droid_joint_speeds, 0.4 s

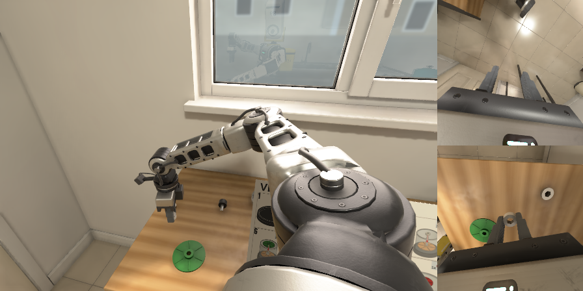R joints 74 66 -100 85 -95 65 -10, 435 -419 860, 1 -1 -100, 51 -86 1, 25. L joints 94 63 -70 121 104 -109 91, 351 250 1138, 0 0 -100, -50 87 0, 49. Torso joints 477. Base. Head -62 29. Camera 83 -80 1376, 41 -77 -49, -88 -47 0

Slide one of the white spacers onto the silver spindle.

[0.15, 0.61, 0.13, 0.29, 0.08, 0.25, -0.17, 0.99, 0.00, 0.00, 0.00, 0.00, 0.00, 0.00, 0.00, 0.56, 0.000, 0.000, 0.000, 0.000, 0.00, 0.00]
